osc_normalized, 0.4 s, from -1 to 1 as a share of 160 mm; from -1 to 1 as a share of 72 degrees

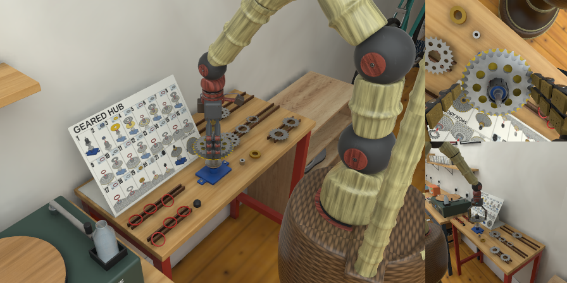R 481 -133 123, -1 0 -100, -40 92 1, 125. Base. Camera 55 821 919, 33 -73 -60, -91 -41 -1

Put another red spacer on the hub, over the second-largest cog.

[-0.001, 0.002, 0.059, 0.000, 0.000, 0.000, -0.89, 0.000, 0.000, 0.000]
